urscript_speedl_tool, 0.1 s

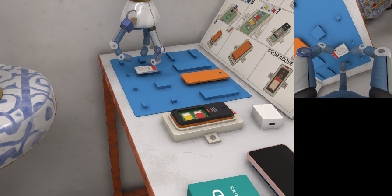R -18 297 667, -1 100 -1, -70 0 72, 44, tips 0 -32 134, 25 14 132, -25 15 132. Camera 337, 0 52 85, 100 1 0

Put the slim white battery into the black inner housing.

speedl(in_tool([-0.002, 0.001, 0.018, -0.02, 0.01, -0.08]), a=5)
rq_move(181)
set_thumb([0.000, 0.000, 0.000])
set_index([0.000, 0.000, 0.000])
set_middle([0.020, -0.006, -0.005])
